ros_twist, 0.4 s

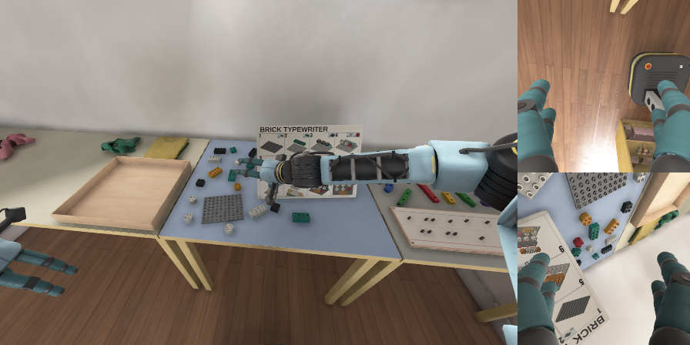R 572 -9 202, 64 49 -60, -9 81 58, 112, tips 19 -66 131, 19 66 131, -19 66 131, -19 -66 131. L 272 451 200, 0 0 -100, 0 -100 0, 112, tips 19 66 131, 19 -66 131, -19 -66 131, -19 66 131. Base. Camera 136 -1 600, 74 -2 -67, -3 -100 0

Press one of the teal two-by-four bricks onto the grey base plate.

right_twist: {linear: {x: 0.019, y: -0.176, z: -0.019}, angular: {x: 0.00, y: 0.78, z: -1.49}}
right_gripper: {position: 0.112}
right_thumb: {thumb_x: 0.000, thumb_y: 0.000, thumb_z: 0.000}
right_index: {index_x: 0.000, index_y: 0.000, index_z: 0.000}
right_middle: {middle_x: 0.000, middle_y: 0.000, middle_z: 0.000}
right_ring: {ring_x: 0.000, ring_y: 0.000, ring_z: 0.000}
left_twist: {linear: {x: 0.000, y: 0.000, z: 0.000}, angular: {x: 0.00, y: 0.00, z: 0.00}}
left_gripper: {position: 0.112}
left_thumb: {thumb_x: 0.000, thumb_y: 0.000, thumb_z: 0.000}
left_index: {index_x: 0.000, index_y: 0.000, index_z: 0.000}
left_middle: {middle_x: 0.000, middle_y: 0.000, middle_z: 0.000}
left_ring: {ring_x: 0.000, ring_y: 0.000, ring_z: 0.000}
cmd_vel: {linear: {x: 0.000, y: 0.000}, angular: {z: 0.000}}
